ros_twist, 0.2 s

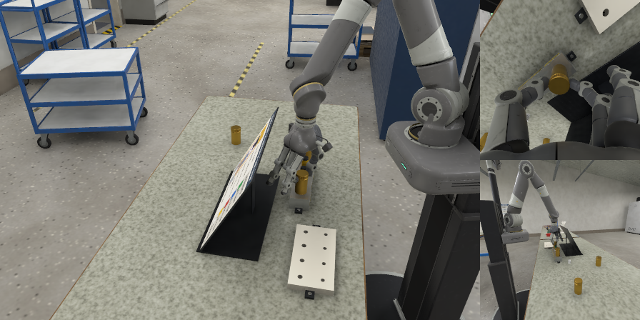R 423 -35 118, 0 0 -100, 85 53 0, 34, tips 0 -31 176, 30 95 176, 0 26 178, -30 102 174. Base. Camera 652 1032 854, -3 -84 -54, -100 4 -2

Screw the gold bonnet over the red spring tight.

twist: {linear: {x: -0.002, y: -0.001, z: 0.000}, angular: {x: 0.00, y: 0.00, z: 0.10}}
gripper: {position: 0.036}
thumb: {thumb_x: 0.000, thumb_y: -0.035, thumb_z: 0.005}
index: {index_x: 0.000, index_y: 0.000, index_z: 0.000}
middle: {middle_x: 0.000, middle_y: 0.039, middle_z: 0.008}
ring: {ring_x: 0.000, ring_y: -0.005, ring_z: 0.005}
cmd_vel: {linear: {x: 0.000, y: 0.000}, angular: {z: 0.00}}
